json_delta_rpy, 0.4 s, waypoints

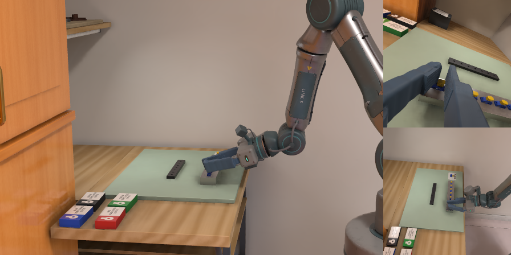R 598 -128 64, 91 23 -34, 28 -96 9, 12. Base. Camera -149 1441 536, 44 -87 -21, -89 -45 -1

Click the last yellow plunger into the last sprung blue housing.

{"arm": {"position": {"x": -1.8, "y": 3.6, "z": -2.0}, "grip": 0.10}, "base": {"forward": -0.3, "left": 0.9, "turn_left": 0.0}}
